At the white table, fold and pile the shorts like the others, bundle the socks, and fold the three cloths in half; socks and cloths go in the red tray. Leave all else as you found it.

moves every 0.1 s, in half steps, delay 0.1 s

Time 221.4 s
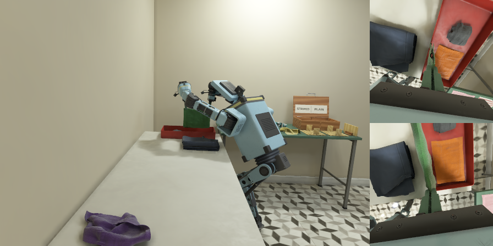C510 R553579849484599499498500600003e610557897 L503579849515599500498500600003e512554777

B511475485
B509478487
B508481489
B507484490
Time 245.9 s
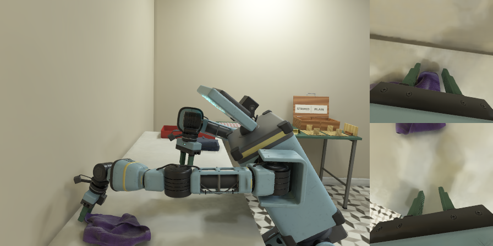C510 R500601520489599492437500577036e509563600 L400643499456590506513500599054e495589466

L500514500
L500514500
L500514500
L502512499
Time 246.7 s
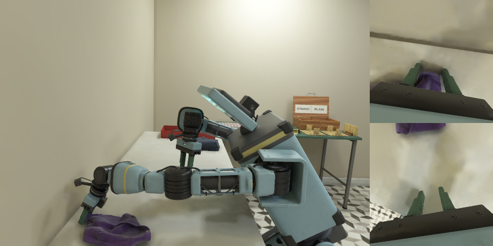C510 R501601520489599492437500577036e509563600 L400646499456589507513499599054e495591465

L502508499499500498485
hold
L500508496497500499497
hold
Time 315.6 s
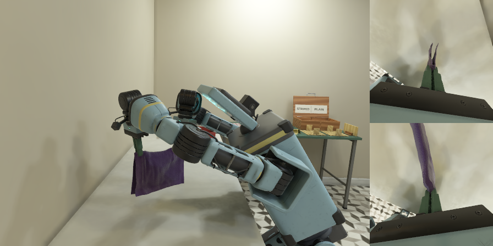C510 R495579533487599490439500579003e513554608 L456578502513599510439500579003e504553452

hold
B500499500
B500496499
R500500500 B501494497
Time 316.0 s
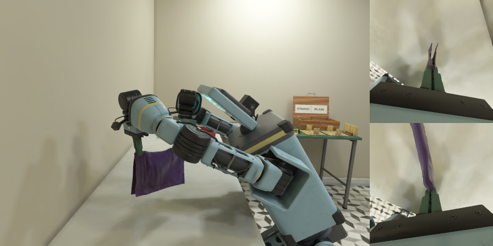C510 R495579533487599490439500579003e513554608 L456579502513599510439500579003e504553452

B501491496
B501489496
B501486495
B502484494
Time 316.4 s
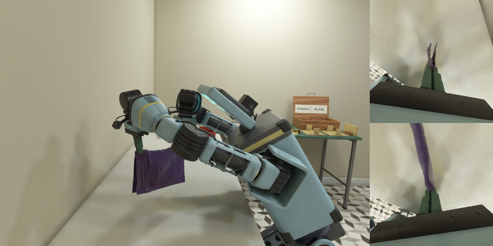C510 R495579538487599490439500580003e514554613 L456579508513599509440500580003e503553457

B502482493
B502480493
B502477492
B503475491
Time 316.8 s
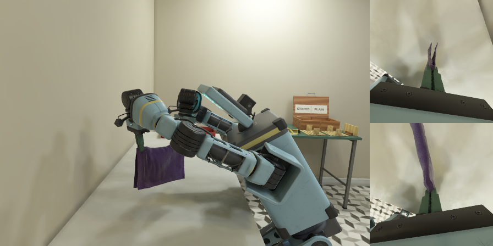C510 R495579549487599491441500581003e516554622 L455579520513599509442500581003e502553466

B503474490
B503472489
B503470489
B503468488
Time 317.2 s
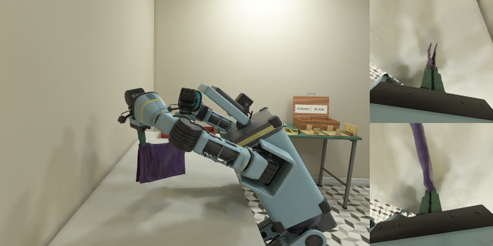C510 R495579564487599491444500583003e518554637 L455579537513599509444500583003e500553481

B503467488
B503466487
B503464487
B503463486
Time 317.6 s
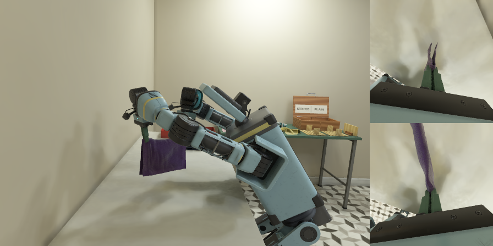C510 R497579583487599492447500585003e522554654 L455579557514599508447500585003e498553500

B503462486
B504461485
B504461486
B504461486
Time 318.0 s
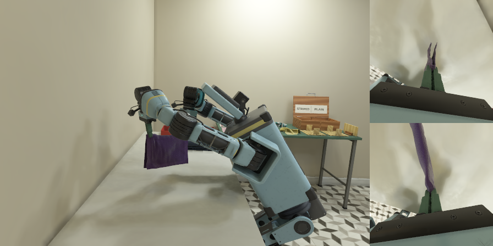C510 R499579605486599492451500587003e528554674 L457578581514599508451500587003e497553521

B504461485
B504460485
B503461485
B503461485
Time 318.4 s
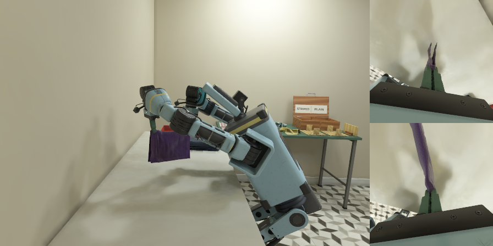C510 R503579627486599493455500589003e534554695 L459579605514599507455500589003e497553543

B504461485
B504461486
B503462486
B503463486
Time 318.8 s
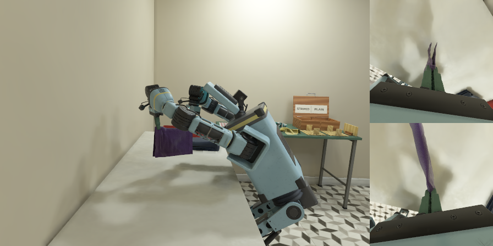C510 R507579649486599493459500591003e542554716 L462579629514599506459500591003e497553565

B504464487
B504465487
B503466487
B503467488
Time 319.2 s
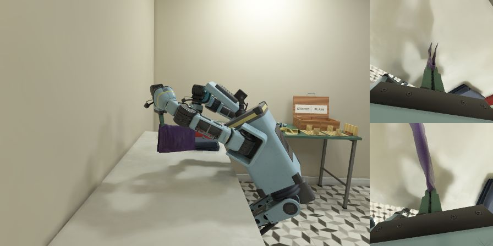C510 R512579668485599494463500593003e550554734 L466579650515599506463500593003e499553586

B503469489
B503471489
B502473489
B502475490
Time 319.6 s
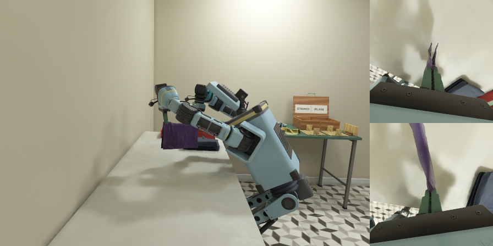C510 R517579685485599494466500594003e557554750 L471579668515599505466500594003e501553603

B502476492
B502478493
B502481493
B502484493
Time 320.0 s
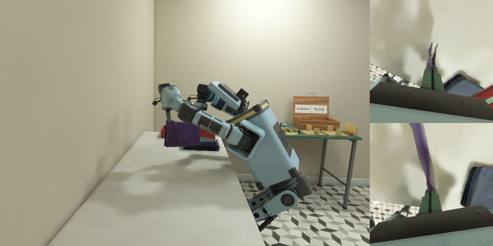C510 R521579697485599495468500595003e563554761 L475578682515599505469500595003e503553617

B502485494
B502487495
B501490497
B500493498
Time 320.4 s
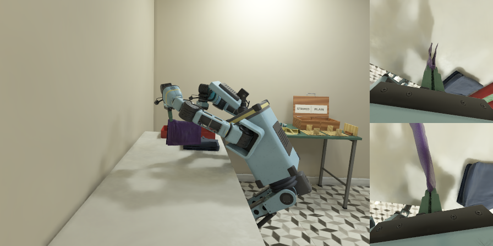C510 R524579705485599495470500595003e567554769 L477578690515599504470500595003e504553625

B500496498
B500498499
B501498499
B502497499
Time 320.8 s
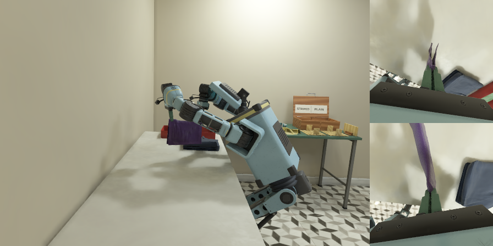C510 R525579707485599495470500595003e568554771 L478578692515599505471500596003e505553628

B503494498
B504491496
B506488494
B508486494
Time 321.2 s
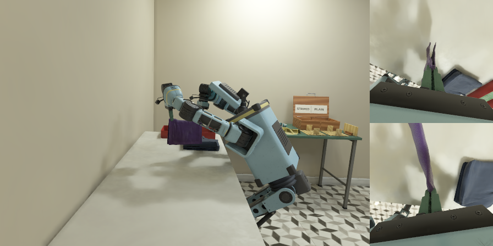C510 R525579711485599495471500596003e569554774 L478578697515599505472500596003e505553631

B509483493
B510480492
B511478490
B512476489
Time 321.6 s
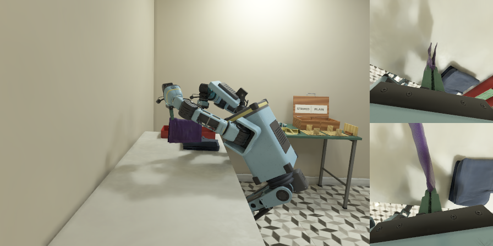C510 R526579722485599496473500596003e571554784 L478579709515599504474500597003e504553642

B513474489
B514472488
B515470487
B516468486
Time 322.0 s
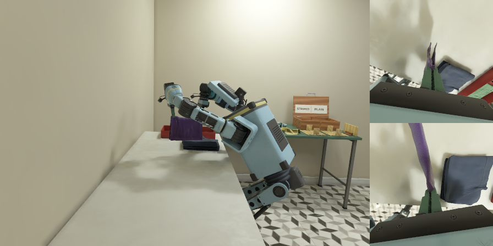C510 R528579739485599496477500597003e575554798 L480579728515599504477500597003e503553659

B517466485
B517465485
B518463484
B518462484
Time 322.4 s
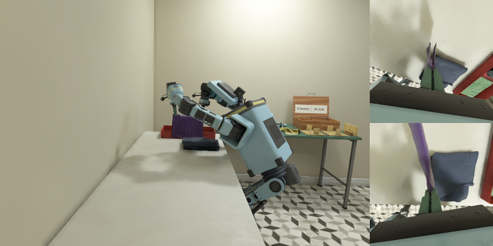C510 R531579760484599497481500598003e581554817 L482579751516599503482500598003e502553681

B519462483
B519462483
B519461483
B520460483
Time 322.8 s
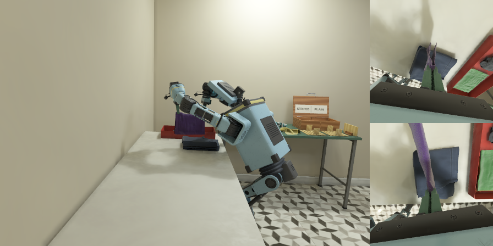C510 R536579784484599498486500599003e589554838 L487579777516599502487500599003e503553706

B520460483
B520460483
B519461483
B519462483
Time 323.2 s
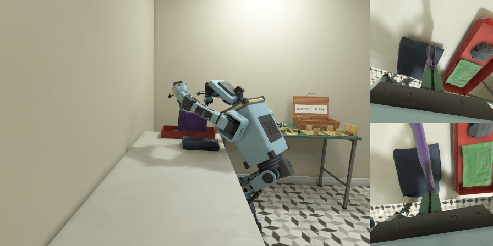C510 R542579808484599499492500600003e598554859 L493579804516599501492500600003e505553732

B518462484
B518463484
B518464484
B517465485
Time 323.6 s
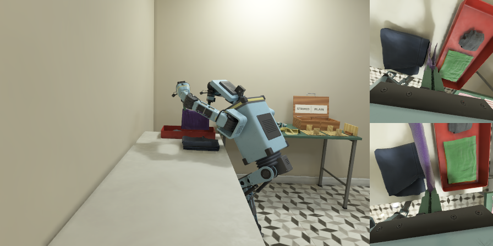C510 R549579831484599499497500600003e607554879 L500578829516599500497500600003e509553757

B517467486
B516469486
B515471487
B513473488
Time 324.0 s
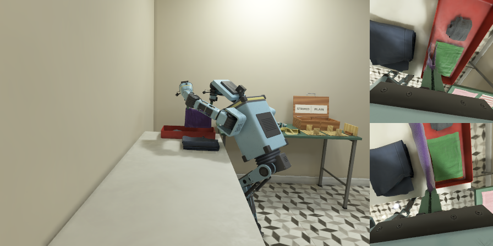C510 R556579850484599500501500600003e617554896 L507579851516599500502500600003e513553779

B512474489
B512476490
B511479491
B509482492
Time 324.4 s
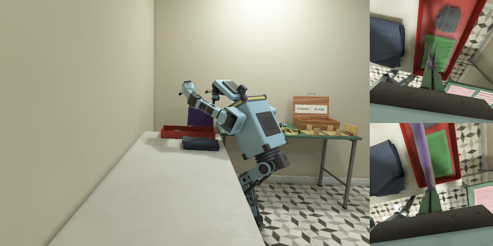C510 R563579864484599501504500600003e624554909 L513578867516599499505500600003e517553795

B508484493
B507487494
B505490495
B504493497
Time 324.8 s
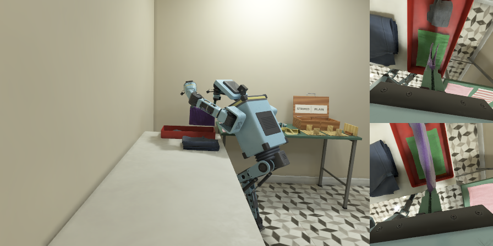C510 R566579873484599501506500600003e630554917 L517578876516599499507500600003e519553806

B502495498
hold
hold
hold
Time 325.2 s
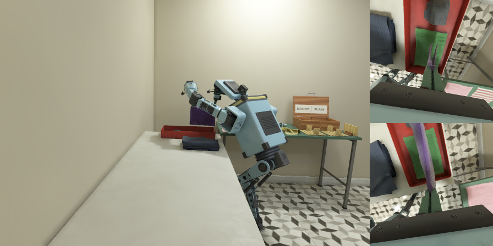C510 R567579875484599501507500600003e631554919 L518578879516599499507500600003e520553809

hold
hold
hold
hold
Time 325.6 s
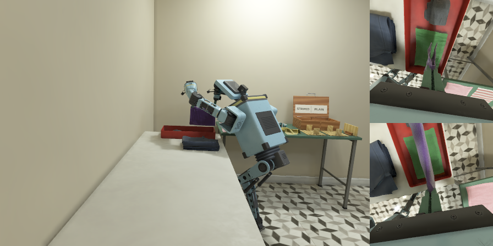C510 R567579875484599501507500600003e631554919 L518579879516599499507500600003e520553809

hold
hold
hold
hold
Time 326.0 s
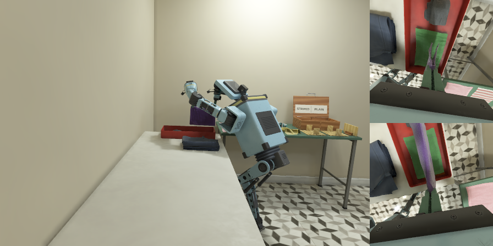C510 R567579875484599501507500600003e631554919 L518579879516599499507500600003e520553809

hold
hold
hold
hold
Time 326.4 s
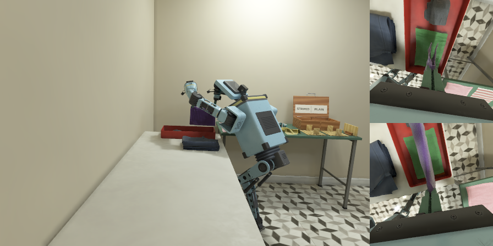C510 R567579875484599501507500600003e631554919 L518579879516599499507500600003e520553809

hold
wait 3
R492502493 L491502491
R486504485e493486486 L485504483
R481506481499500498500e492486484 L480506479498498501500
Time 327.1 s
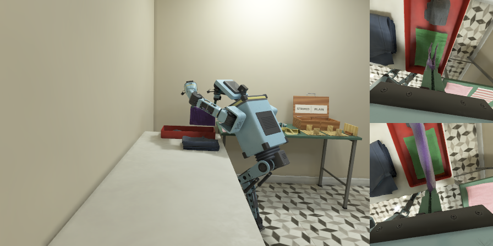C510 R567579875484599501507500600003e631554919 L518579878516599499507500600003e520553808

R481508481e489488483 L479508477
R480510479498498501500e487494484 L479510477
R481510476498498501500 L480512474498500501500
R480512474497500499500 L481514472
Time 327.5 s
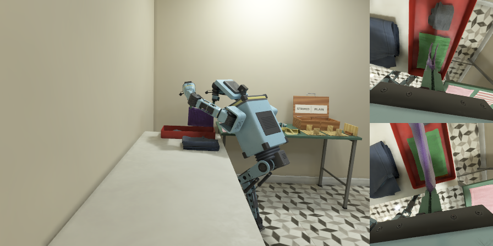C510 R562581870485599500506501600003e628551915 L513580873515599498506501600003e517554804

R482516473497500499500 L481514472498498501500
R484518472 L482516469498498501500
R487520471497498499500 L484518470
R491520469 L488520468496500502500
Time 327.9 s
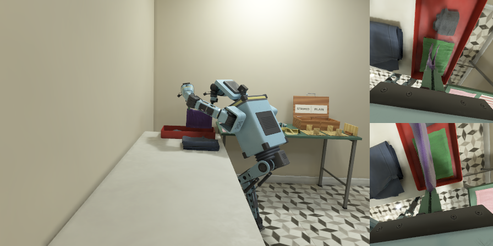C510 R558584864485599499505502600003e624553911 L509584867514599497505502600003e514556798

R493522470497500499500 L492522468
R494522471496500500500 L496522471496500500500
R495524473 L495524473
R498524474496500500500 L496526475496500500500
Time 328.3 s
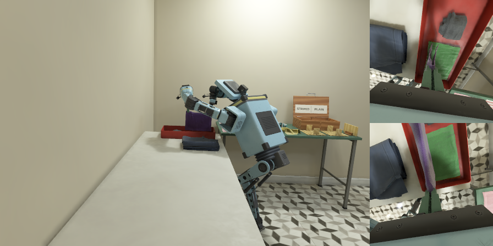C510 R557589858486599496505505600003e620555909 L507588860514599495505505600003e512559791

R499524476 L499524476
R500524478 L500522478497500499500
R501522479498500501500 L499522480497500499500
R502522483496500500500 L502522483496500500500
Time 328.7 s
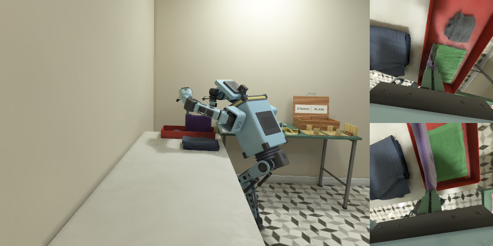C510 R556594852486599494504507600003e618557907 L507594855514599493505507600003e510562786

R503520487 L503522485
R502522495 L502522495e498502492
R501526502498500501500 L501526502498500501500
R502528508 L500526509
